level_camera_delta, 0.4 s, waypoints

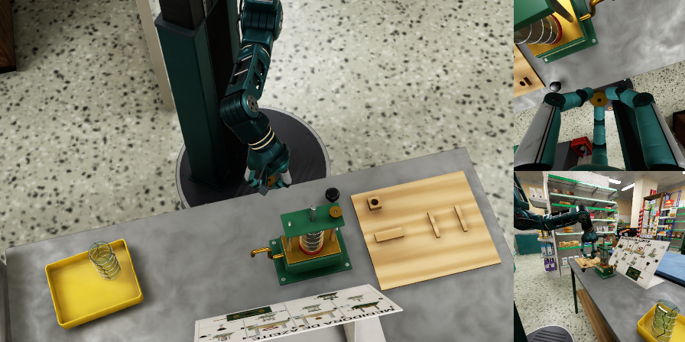R -27 1492 795, 0 100 -1, -81 0 59, 21, tips 0 -19 153, 17 10 152, -16 9 152. Base. Camera 1668, -3 88 48, 100 4 0

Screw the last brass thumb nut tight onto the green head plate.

R510421456501477500485t500514494i485490492m514492493 B500500500
